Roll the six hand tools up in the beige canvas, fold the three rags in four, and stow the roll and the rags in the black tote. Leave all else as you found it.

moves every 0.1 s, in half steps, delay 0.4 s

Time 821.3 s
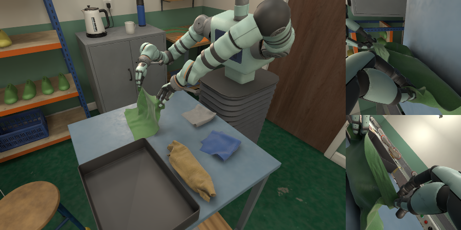C537 R456613460487589457474455415000t514544603i518556605m504533603e488616561 L482613417450578462548489413000t513466605i518460605m503460606e563525390

R524516515499502502500e542530500 L526518516
R525518513497502501500 L527518514
R524518515496502502500 L525516513
R526518516e542522507 L525518513
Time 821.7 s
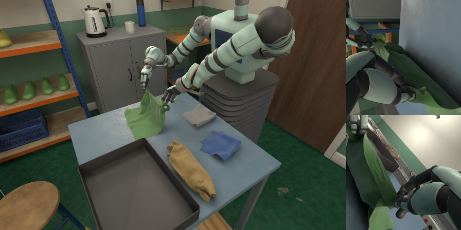C537 R461617463486588455473453416000t514544603i518556605m504533603e496623563 L487617420449577462548489413000t513466605i518460605m503460606e564529387

R526518516497502501500e549526500 L524518515499500502500
R524518515497502501500e546522505 L524516515
R524518515497502501500 L525518513
R524518515497502501500 L525518513
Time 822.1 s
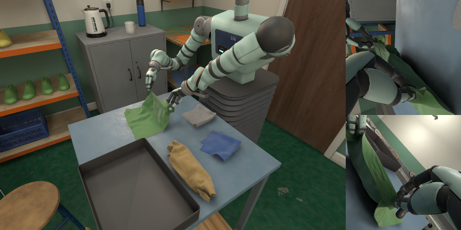C537 R466622466484587453473451417000t514544603i518556605m504533603e505628565 L492622423448577462548489413000t513466605i518460605m503460606e565534384

R524518515497502501500e544512509 L524516515
R519514514e544514501 L520514513
R516510512e535510496 L515510509499500502500
R510504506499500502500e520506498 L510504506
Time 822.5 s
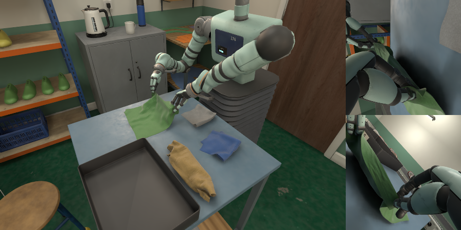C537 R471626469483586452472449419000t514544603i518556605m504533603e516633567 L498627426448576462548489413000t513466605i518460605m503460606e566539382

Re504502500
hold
hold
R500502500498498499500 L501504498
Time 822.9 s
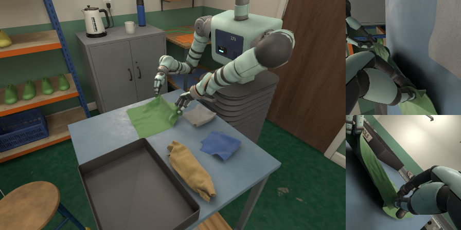C537 R475630472482585451471448420000t514544603i518556605m504533603e525636568 L502630429448576461548489413000t513466605i518460605m503460606e566544381

R500508500 L501508498
R499512502499496502500 L500508500
R499510502499496502500 L500508500501500498500e494504501
R497508501t500511495i499489497m500499499 L500508500502500497500e493502503
